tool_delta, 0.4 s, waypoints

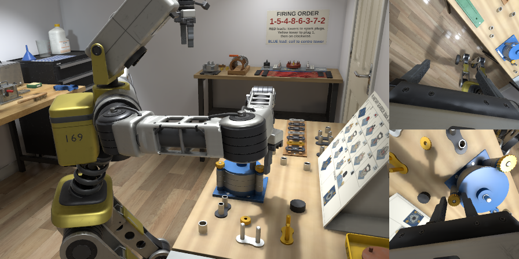R 176 446 877, 0 100 1, -74 0 67, 36. L -33 137 1342, 0 100 0, 24 0 -97, 110. Base. Camera 1366, -1 35 94, 100 3 0

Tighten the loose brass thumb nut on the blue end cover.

R500500500500500500464 L500500500 B499500500
